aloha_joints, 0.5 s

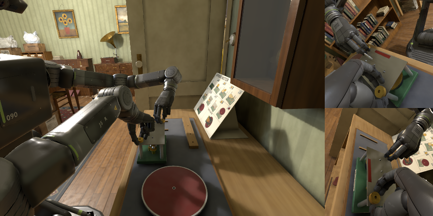R joints 82 26 -78 106 68 -60 15, 462 48 117, 2 4 -100, 43 90 5, 27, tips 15 26 124, 23 67 125, 6 67 125, -10 40 66, -21 39 59. L joints 77 35 -55 63 105 -102 -87, 538 219 116, -2 -4 -100, 44 90 -4, 27, tips 15 -26 124, 24 -68 125, 6 -68 125, -10 -41 66, -22 -39 59. Torso joints 202. Base. Camera 564 -472 431, -3 94 -35, 100 2 -3
[1.348, 0.615, -0.967, 1.101, 1.830, -1.787, -1.524, 0.28, 0.015, -0.026, 0.124, 0.024, -0.068, 0.125, 0.006, -0.068, 0.125, -0.010, -0.041, 0.066, -0.022, -0.039, 0.059, 1.431, 0.460, -1.356, 1.857, 1.186, -1.048, 0.266, 0.28, 0.015, 0.026, 0.124, 0.023, 0.067, 0.125, 0.006, 0.067, 0.125, -0.010, 0.040, 0.066, -0.021, 0.039, 0.059, 0.202, 0.000, 0.000, 0.000]

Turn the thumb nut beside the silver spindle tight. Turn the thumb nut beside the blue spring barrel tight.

[1.355, 0.602, -0.970, 1.081, 1.824, -1.789, -1.533, 0.28, 0.015, -0.026, 0.124, 0.024, -0.068, 0.125, 0.006, -0.067, 0.125, -0.010, -0.040, 0.066, -0.022, -0.039, 0.059, 1.429, 0.459, -1.358, 1.870, 1.176, -1.052, 0.281, 0.28, 0.016, 0.026, 0.124, 0.023, 0.067, 0.125, 0.006, 0.068, 0.125, -0.010, 0.040, 0.066, -0.021, 0.039, 0.059, 0.202, 0.000, 0.000, 0.000]
